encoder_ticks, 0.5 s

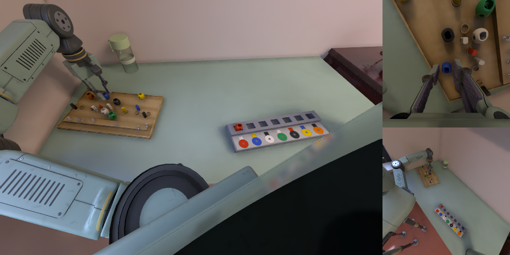R joints -56 105 82 86 75 99 115, 767 113 49, 0 0 -100, -55 84 0, 31. Torso joints 602. Base. Head -27 57. Camera 218 -32 427, 48 -24 -84, -45 -89 0
1406,3245,2978,3023,2906,3173,3358,31,602,0,0,2048,1742,2699

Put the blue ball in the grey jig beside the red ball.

1405,3242,2982,3025,2908,3169,3352,31,602,0,0,2048,1743,2699
